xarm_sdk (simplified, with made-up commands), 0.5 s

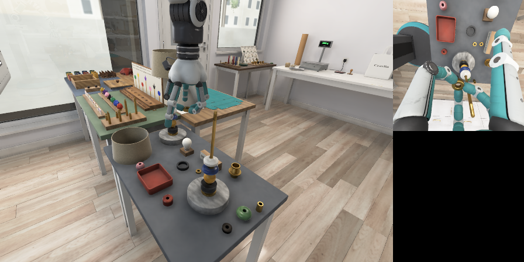R 524 138 316, 0 0 -100, 69 -73 0, 18, tips 0 -17 131, 100 -32 140, 9 13 131, -11 14 131, -89 -29 145. Base. Camera 241 -292 528, 53 71 -48, 81 -58 4
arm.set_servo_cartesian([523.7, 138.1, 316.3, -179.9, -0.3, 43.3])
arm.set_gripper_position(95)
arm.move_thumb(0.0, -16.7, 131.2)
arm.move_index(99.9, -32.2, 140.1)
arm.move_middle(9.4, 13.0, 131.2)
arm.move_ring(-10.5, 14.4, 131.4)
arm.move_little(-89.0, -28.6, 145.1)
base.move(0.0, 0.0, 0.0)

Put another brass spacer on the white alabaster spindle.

arm.set_servo_cartesian([565.5, 63.1, 366.3, -179.9, -0.2, 25.3])
arm.set_gripper_position(17)
arm.move_thumb(0.0, -8.8, 125.7)
arm.move_index(99.9, -32.1, 140.2)
arm.move_middle(5.8, 7.7, 126.9)
arm.move_ring(-5.5, 7.0, 126.1)
arm.move_little(-88.7, -28.5, 145.3)
